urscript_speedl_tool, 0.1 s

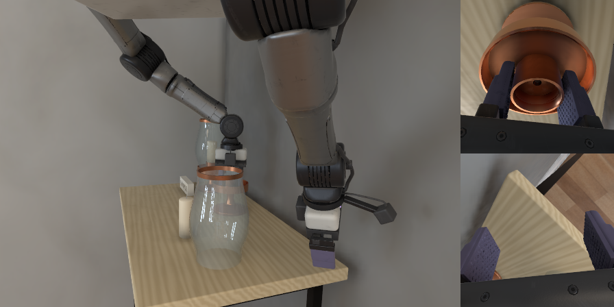R 189 259 585, 22 91 36, -32 42 -85, 94. L 7 254 1000, 0 100 -1, 100 0 -8, 48. Base. Camera 351, 0 16 99, 100 -2 0

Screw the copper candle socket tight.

speedl(in_tool([0.000, 0.000, 0.000, 0.00, 0.00, 0.00]), a=5) # right
rq_move(0) # right
speedl(in_tool([0.000, 0.000, 0.000, -0.03, 0.02, 2.07]), a=5) # left
rq_move(152) # left
set_base([0.000, 0.000, 0.00])
